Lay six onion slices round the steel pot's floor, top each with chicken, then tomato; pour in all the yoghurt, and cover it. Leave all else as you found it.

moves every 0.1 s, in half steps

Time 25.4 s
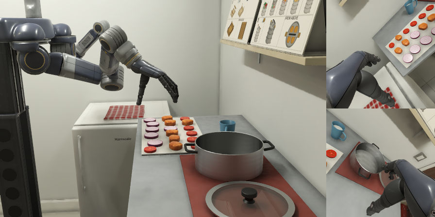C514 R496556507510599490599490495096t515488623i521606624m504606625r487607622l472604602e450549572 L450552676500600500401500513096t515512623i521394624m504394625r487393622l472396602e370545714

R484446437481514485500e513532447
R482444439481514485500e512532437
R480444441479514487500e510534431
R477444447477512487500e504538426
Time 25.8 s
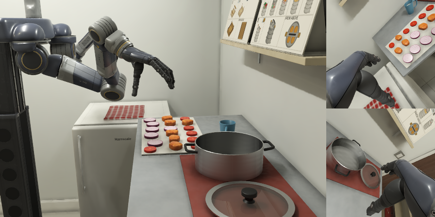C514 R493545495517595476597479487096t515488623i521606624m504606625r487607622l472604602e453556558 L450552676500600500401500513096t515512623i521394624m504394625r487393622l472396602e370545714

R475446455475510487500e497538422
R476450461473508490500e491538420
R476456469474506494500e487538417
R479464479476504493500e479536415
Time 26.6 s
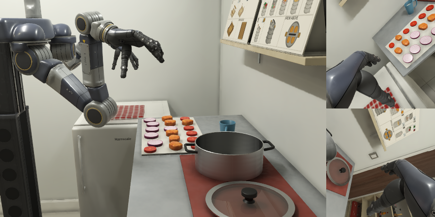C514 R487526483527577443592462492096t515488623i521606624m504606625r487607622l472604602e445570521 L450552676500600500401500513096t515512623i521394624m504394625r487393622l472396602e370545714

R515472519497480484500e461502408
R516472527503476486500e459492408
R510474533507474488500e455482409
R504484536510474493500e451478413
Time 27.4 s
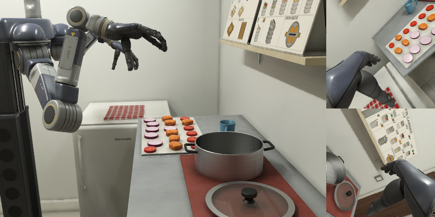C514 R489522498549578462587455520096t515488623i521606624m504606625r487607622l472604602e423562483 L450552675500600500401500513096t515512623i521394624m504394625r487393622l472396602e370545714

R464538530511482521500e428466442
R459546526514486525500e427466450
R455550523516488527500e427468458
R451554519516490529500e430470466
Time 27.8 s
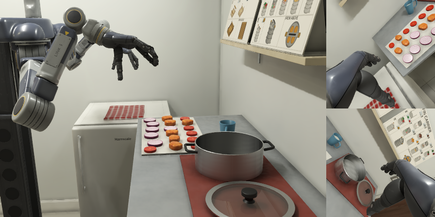C514 R480533504537589475591469527096t515488623i521606624m504606625r487607622l472604602e407555472 L450552675500600500401500513096t515512623i521394624m504394625r487393622l472396602e370545714

R449552517518494529500e432472472
R449548515518498529500e437472478
R451544513518500527500e441474483
R453538511518502525500e447480489
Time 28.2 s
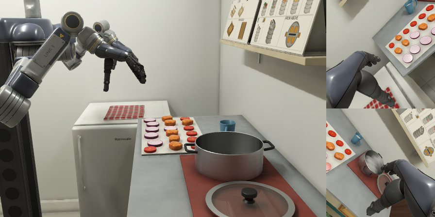C514 R470543508520597486595484526096t515488623i521606624m504606625r487607622l472604602e393549467 L450552675500600500401500513096t515512623i521394624m504394625r487393622l472396602e370545714

R457532511515502521500e455482493
R462526508513502517500e462484496
R470520506511504515500e470488496
R478512505509502512500e480490497
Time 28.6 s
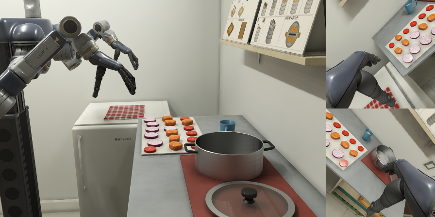C514 R460551510503600497597498523096t515488623i521606624m504606625r487607622l472604602e384546466 L450552675500600500401500513096t515512623i521394624m504394625r487393622l472396602e370545714

R486508505506502506500e490494501
Re494498500
R496500500500500500500
hold
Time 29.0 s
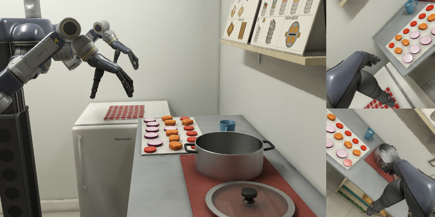C514 R459552511500600500597500522096t515488623i521606624m504606625r487607622l472604602e382545466 L450552675500600500401500513096t515512623i521394624m504394625r487393622l472396602e371545714

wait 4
R496498498
hold
hold
hold
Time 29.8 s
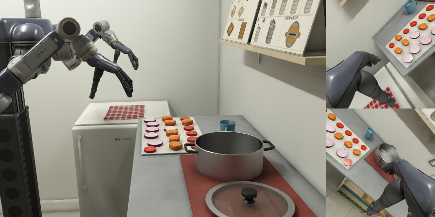C514 R458552511500600500597500522096t515488623i521606624m504606625r487607622l472604602e382545466 L450552675500600500401500513096t515512623i521394624m504394625r487393622l472396602e370545714

E510505
E532516
E557528
E568533
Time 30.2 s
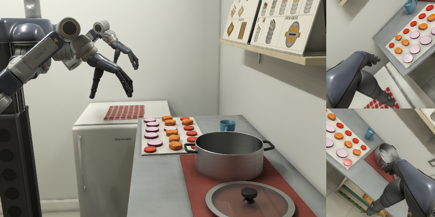C514 R458552511500600500597500522096t515488623i521606624m504606625r487607622l472604602e382545466 L450552675500600500401500513096t515512623i521394624m504394625r487393622l472396602e370545714

E558528
hold
hold
hold
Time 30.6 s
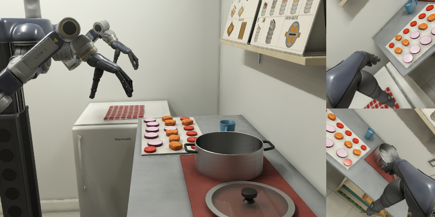C514 R458552511500600500597500522096t515488623i521606624m504606625r487607622l472604602e382545466 L450552675500600500401500513096t515512623i521394624m504394625r487393622l472396602e370545714

hold
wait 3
B501498500
B504491500
B508481500
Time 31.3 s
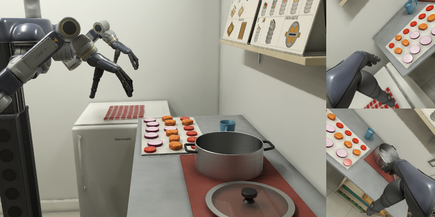C514 R459552510500600499597500522096t515488623i521606624m504606625r487607622l472604602e383545464 L450552675500600500401500513096t515512623i521394624m504394625r487393622l472396602e371545713

B511470500
B515461500
L501496488 B518453500
B521447500
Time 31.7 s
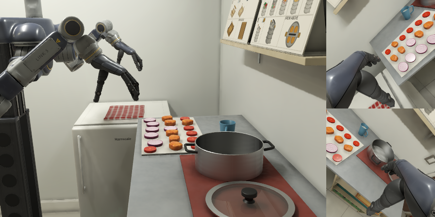C514 R466552494500600500597500522096t515488623i521606624m504606625r487607622l472604602e390546449 L457552658500600500401500513096t515512623i521394624m504394625r487393622l472396602e379544697

B523443500
B524440500
B524439501
B524439501
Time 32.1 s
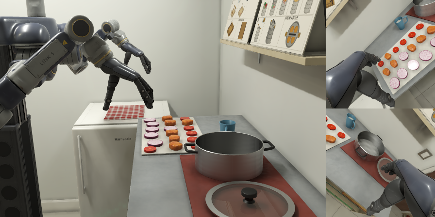C514 R478552469500600500597500522096t515488623i521606624m504606625r487607622l472604602e402545423 L469552633500600500401500513096t515512623i521394624m504394625r487393622l472396602e390545672

B523441500
B522444500
B520450500
R497498505500500500500 B517457500
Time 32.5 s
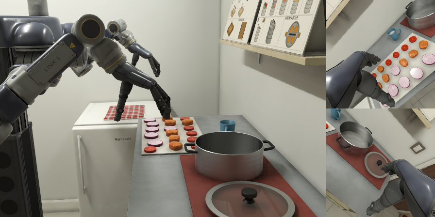C514 R489552444500600500597500522096t515488623i521606624m504606625r487607622l472604602e413545399 L480551608500600500401500513096t515512623i521394624m504394625r487393622l472396602e400545648

R496496507 B514465500
B510473500
B506483500
hold
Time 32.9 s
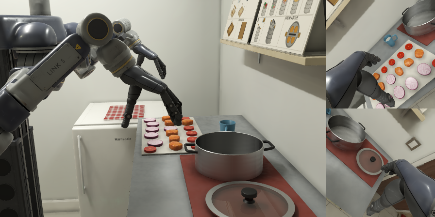C514 R494552432500600500597500522096t515488623i521606624m504606625r487607622l472604602e418545387 L486551596500600500401500513096t515512623i521394624m504394625r487393622l472396602e406545636

hold
hold
hold
hold
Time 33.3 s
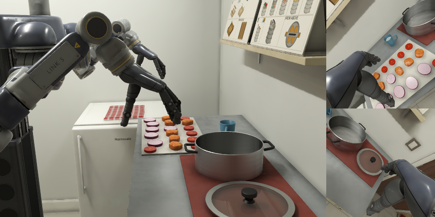C514 R494551433500600500597500523096t515488623i521606624m504606625r487607622l472604602e418545387 L485552598500600500401500512096t515512623i521394624m504394625r487393622l472396602e406545636

hold
hold
hold
hold
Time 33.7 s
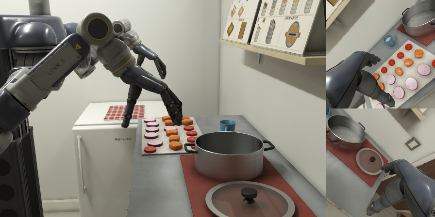C514 R494552432500600500597500522096t515488623i521606624m504606625r487607622l472604602e418545387 L486552597500600500401500513096t515512623i521394624m504394625r487393622l472396602e406545636

hold
hold
Li499500500m500507500r500502500
Li497500500m500533494r500520501l501508504
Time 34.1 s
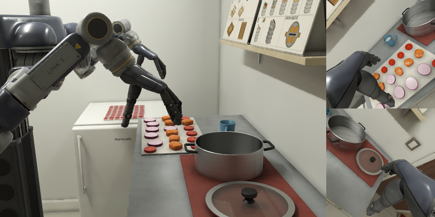C514 R494552432500600500597500522096t515488623i521606624m504606625r487607622l472604602e418545387 L485552597500600500401500513096t515512623i521394624m504394625r487393622l472396602e406545636

Li495500500m501555473r501551487l503537506
Li495500500m502551457r502562458l507561486
Lm502528461r502542447l506554460
Lr502516462l505527456
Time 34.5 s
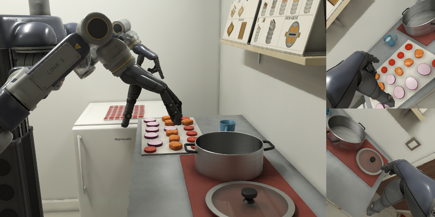C514 R494552432500600500597500522096t515488623i521606624m504606625r487607622l472604602e418545387 L485552597500600500401500513072t515512623i515395624m506455585r489459584l478457590e406545636

Lm500503491r501502486l501504474
Lm500501494r500500498l500500491
Lm500500496r500500498
Ll500500498
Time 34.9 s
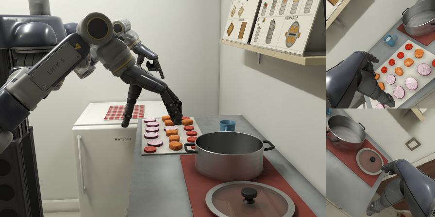C514 R494552432500600500597500522096t515488623i521606624m504606625r487607622l472604602e418545387 L486552597500600500401500513072t515512623i515395624m506457575r490460569l479462563e406545636

Lr500500498l500500498
Lr500500498
Ll500500498
Lr500499499
Lr500499499
Ll500499499
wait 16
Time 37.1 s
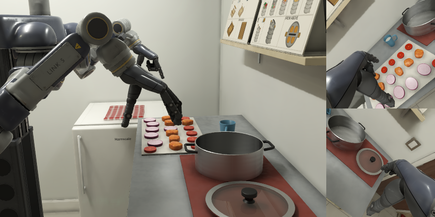C514 R494552432500600500597500522096t515488623i521606624m504606625r487607622l472604602e418545387 L485552597500600500401500513072t515512623i515395624m506457575r490460566l478461559e406545636

L499522487498508501500t500498501i500506502
L503548474496516501500t500490502i500510502
L504570460493524502500t500488501
L504584452493530504500t500488501i500505500e498566475
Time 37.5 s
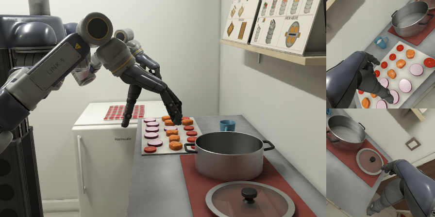C514 R494552432500600500597500522096t515488623i521606624m504606625r487607622l472604602e418545387 L486563590498600496404499526058t515503624i515404626m506457575r490460566l478461559e407553633

L505590450493532504500i500503500e497562470
L505590450491532502500i500504500e496562466
L505590450491532502500t500498500i500511501m500500499r500500499l501500499e499558465
L505590450491530502500t500502499i500502500r500501500l501500500e503550466
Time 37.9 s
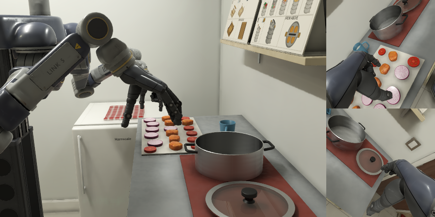C514 R494552432500600500597500522096t515488623i521606624m504606625r487607622l472604602e418545387 L488584579493599491413499549048t515497625i515412626m506457574r490460566l479461559e406566626

L507590450493530504500t500490500i500509500r500500499
L506586454493530504500t501473498i502523498m500500497r500500497l500500498
L504568462493524502500t500501500i500499500m500500501r500500501l500500501
L501548473496516501500t500511499i500488499m500500501l500500501
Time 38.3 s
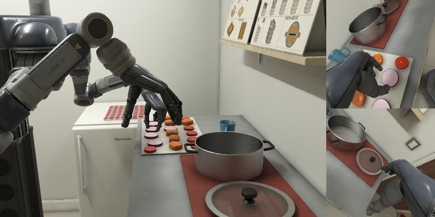C514 R494552432500600500597500522096t515488623i521606624m504606625r487607622l472604602e418545387 L489599570489599488423499564025t516481625i516426626m506457572r490460564l479461558e408574620

L499524487498508499500r500500502
hold
hold
hold
hold
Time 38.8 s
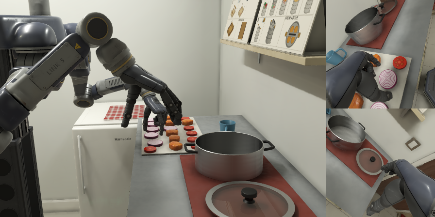C514 R494552432500600500597500522096t515488623i521606624m504606625r487607622l472604602e418545387 L489602568488598487426500567051t515498624i516409625m506457574r490460566l479461560e409576619

hold
hold
L499500504
hold
hold
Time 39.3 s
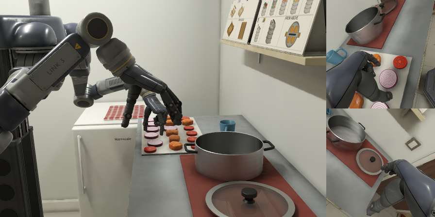C514 R494552432500600500597500522096t515488623i521606624m504606625r487607622l472604602e418545387 L490603569488598487426500567051t515498624i516409625m506457574r490460566l479461560e409576619

hold
L503516495
L507534489t500495500i500506500
L505542489t500494500i500507500
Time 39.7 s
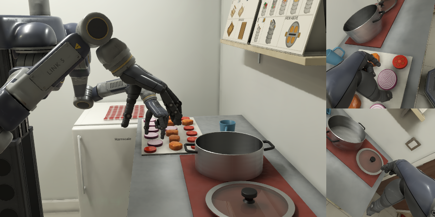C514 R494552432500600500597500522096t515488623i521606624m504606625r487607622l472604602e418545387 L491606568488598487426500567049t515497624i516410625m506457574r490460566l479461560e409577618

L502542494t500494500i500507500
L501534498t500495500i500506500
L499522502t500495500i500506500
L498510501t500495500i500501500
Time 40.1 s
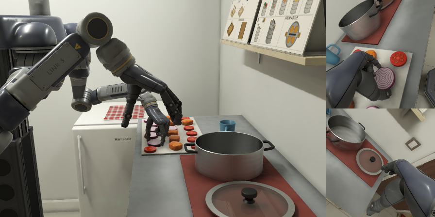C514 R494552432500600500597500522096t515488623i521606624m504606625r487607622l472604602e418545387 L491614567488598487426500567040t516492624i515417625m506457574r490460566l479461560e408579615

Lt500496500i500505500r500500499l500500499
Lt499495500i500506500m500500497r500500497l500500497
Li500507500
Lm500500497r500500497
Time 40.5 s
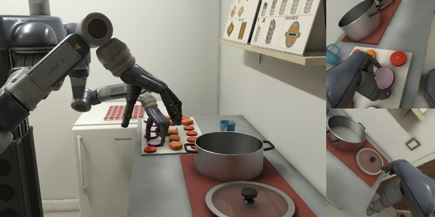C514 R494552432500600500597500522096t515488623i521606624m504606625r487607622l472604602e418545387 L491614567488598487426500567039t515491624i515417625m506457571r490460563l479461557e407580615

Lm500500497r500500497l501499498
hold
hold
L498494501t500495500m500500498r500499499l500500499
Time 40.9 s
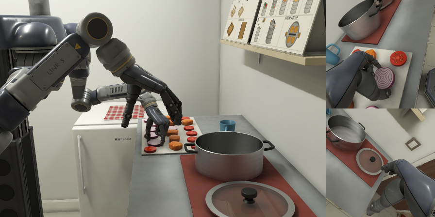C514 R494552432500600500597500522096t515488623i521606624m504606625r487607622l472604602e418545387 L491614567488598487426500567039t515491624i515417625m506457569r490460561l479460555e407580615

L500482500
L503458497e518484517
L509436490498496499500e531480523
L530434471498486499500e557484519
